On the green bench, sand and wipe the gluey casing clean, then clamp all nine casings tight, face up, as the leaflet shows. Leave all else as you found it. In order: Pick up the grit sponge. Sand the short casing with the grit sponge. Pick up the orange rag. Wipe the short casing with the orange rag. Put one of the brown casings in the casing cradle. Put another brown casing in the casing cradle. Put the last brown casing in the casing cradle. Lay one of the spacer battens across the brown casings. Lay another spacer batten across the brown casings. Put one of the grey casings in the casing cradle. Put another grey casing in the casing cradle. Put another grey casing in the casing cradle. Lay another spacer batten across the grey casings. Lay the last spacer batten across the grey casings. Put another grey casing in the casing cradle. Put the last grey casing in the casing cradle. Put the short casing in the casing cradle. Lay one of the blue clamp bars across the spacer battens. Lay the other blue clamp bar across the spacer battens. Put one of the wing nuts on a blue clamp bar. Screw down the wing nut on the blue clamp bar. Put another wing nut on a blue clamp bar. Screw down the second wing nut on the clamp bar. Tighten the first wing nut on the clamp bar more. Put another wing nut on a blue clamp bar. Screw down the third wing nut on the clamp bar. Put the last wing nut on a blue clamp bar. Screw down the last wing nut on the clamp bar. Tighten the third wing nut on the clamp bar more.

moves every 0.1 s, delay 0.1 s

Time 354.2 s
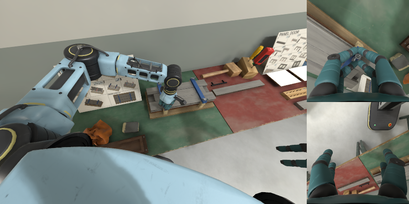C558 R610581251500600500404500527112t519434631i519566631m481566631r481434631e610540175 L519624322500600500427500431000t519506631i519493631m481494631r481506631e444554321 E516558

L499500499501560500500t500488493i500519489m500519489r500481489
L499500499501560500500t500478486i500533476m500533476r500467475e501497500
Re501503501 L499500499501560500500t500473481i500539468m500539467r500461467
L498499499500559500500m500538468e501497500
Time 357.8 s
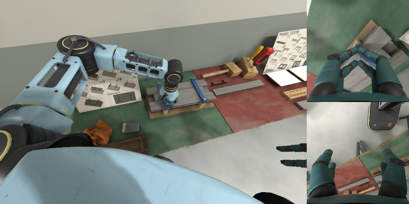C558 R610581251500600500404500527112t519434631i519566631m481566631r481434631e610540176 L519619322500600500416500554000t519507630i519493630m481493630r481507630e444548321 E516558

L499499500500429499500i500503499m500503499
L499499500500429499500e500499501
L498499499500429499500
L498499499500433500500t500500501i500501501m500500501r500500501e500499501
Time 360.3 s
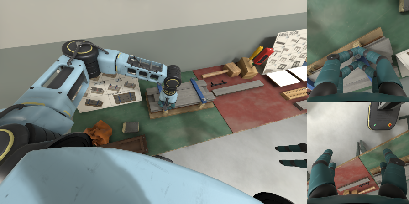C558 R610582251500600500404500527112t519434631i519566631m481566631r481434631e610540175 L519625322500600500407500537000t520505628i519496628m481496627r481505628e444551321 E516558

L499500500500554500500t499477485
L499500499501554500500m500533474r500464472e501499500
L499500499501552500500t498477486
L499500500500542500500i500535472m500534474r500463471
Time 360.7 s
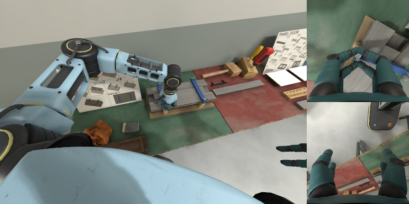C558 R610581251500600500404500527112t519434631i519566631m481566631r481434631e610540176 L519624322500600500447500585000t520504628i519495628m481497627r481506629e444550321 E516558

L498500500500531500500
L499500500500495500500i500537471r500461469
Lm500527479r500458467
Lm500527478
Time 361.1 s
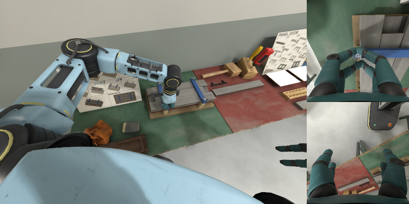C558 R610581251500600500404500527112t519434631i519566631m481566631r481434631e610540176 L519624322500600500480500598000t520503628i519494629m481503625r481509632e445550322 E516558

Lt499478485
hold
L500499500500499499500m500527478r500459467
L500490500500494499500t499485491i500528481m500519486r500467477
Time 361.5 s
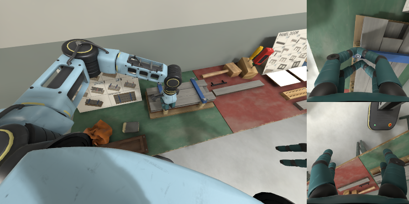C558 R610581251500600500404500527112t519434631i519566631m481566631r481434631e610540176 L519624322500600500469500595000t519503628i519494629m481502625r481509632e445551321 E516558

L500480501500486499500t499498499i500510495m500501499r500486492
L499475505500474499500t499508502i500495501m500487504r500501499e497487500
L497475509500464500500t500508502i500493502m500486505r500504500e498487500
L496477514500453500500e498489500
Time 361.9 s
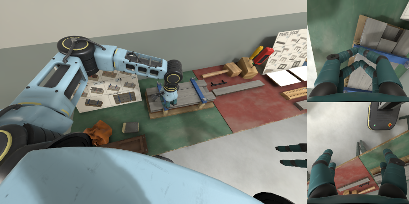C558 R610582251500600500404500527112t519434631i519566631m481566631r481434631e610540175 L519619323501600500451500587000t519508630i519493629m481496627r481509631e443549321 E516558

Re501502501 L496479517500447500500t500503501e498490499
L496482520500443500500i500499501m500498501r500501500e497491499
L496486523500442500500t500499500r500499500e498493499
L496490526500442500500t500499500i500501500m500501500e501498500
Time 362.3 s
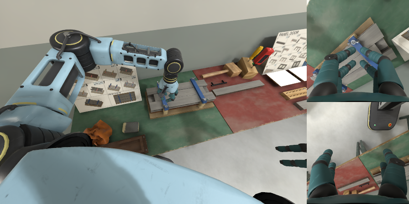C558 R610581251500600500404500527112t519434631i519566631m481566631r481434631e610540175 L518611329500600500409500541008t519512631i519488631m481488631r481513632e442544321 E516558

L496495528500442499500e500498500
L495498529500442499500r500499500
L495500529500442499500i500501500
L495500529500442500500t500499501i500502500m500501501r500499500
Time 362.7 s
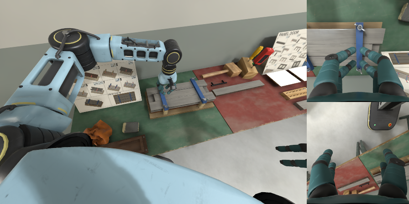C558 R610581251500600500404500527112t519434631i519566631m481566631r481434631e610540175 L517610339500600500404500472007t519511631i519488631m481489631r481511631e442544321 E516558

L495501529500442500500t500496501i500505500m500504501r500494500e506500500
L495502529500442500500t500495500i500505500e507501500
L495504528501442499500t500494500i500505500m500505500r500494500e507500500
L495506528501442499500t500496498i500505498m500505498r500495498
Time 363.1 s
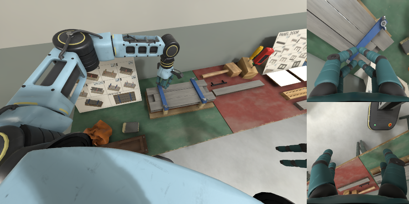C558 R610581251500600500404500527112t519434631i519566631m481566631r481434631e610540175 L515610349500600499444500417000t519508631i519492631m481492632r481507632e444544321 E516558

L495508527501441500500t500487494i500519490m500519490r500481490
L495510527500441500500t500484491i500524486m500524486r500476486
L496512526500442500500t500491496i500514493m500514493r500486493
L496512526501443500500t500498499i500504498m500504498r500496498e514507498
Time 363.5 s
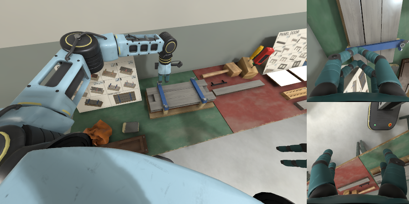C558 R610581251500600500404500527112t519434631i519566631m481566631r481434631e610540175 L514613359500600499512499401000t519505630i519494631m481494631r481504631e448546321 E516558

L496512524501446500500e516506499
L496510520501454500500t500498499i500504498m500504498r500496498
L497508515501466499500r500496498
L498504508501480499500
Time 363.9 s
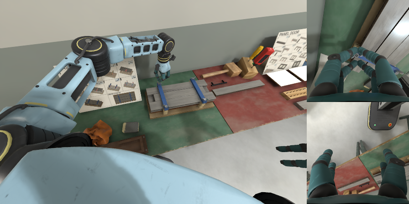C558 R610581251500600500404500527112t519434631i519566631m481566631r481434631e610540175 L513617367500600500567500426000t519506631i519493631m481493631r481505631e453548320 E516558

L498502503t500498499i500504498
Lm500504498
Lr500496498
hold
hold
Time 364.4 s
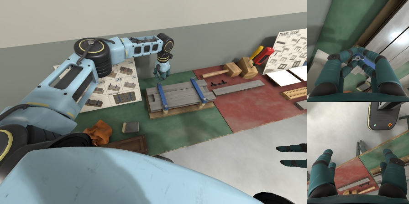C558 R610581251500600500404500527112t519434631i519566631m481566631r481434631e610540175 L513618369501600500576500435000t519506631i519493631m481493631r481506631e454549320 E516558

hold
L495501494
L491502489500500501500
L489506488
L490509489r500497498
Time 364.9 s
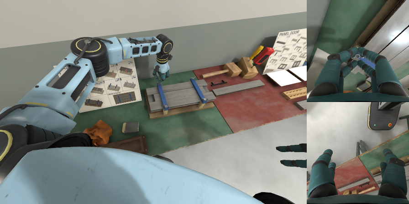C558 R610581251500600500404500527112t519434631i519566631m481566631r481434631e609540175 L511619367500600501576500435000t519506631i519493631m481493631r481506631e452549320 E516558

L494513493t500498499
L497514497499504500500m500503498
L499510499499522500500i500503498
L499504499500543500500e502503500
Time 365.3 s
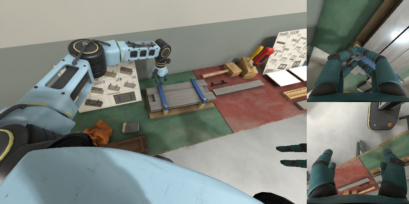C558 R610581251500600500404500527112t519434631i519566631m481566631r481434631e610540175 L510623365500600500574500432000t519506631i519493631m481493630r481506630e449551321 E516558

L498501499500558500500e501500500
L498500499500564500500
L499500499500566500500
L499499499500566500500t500494497i500511495m500511496r500489495
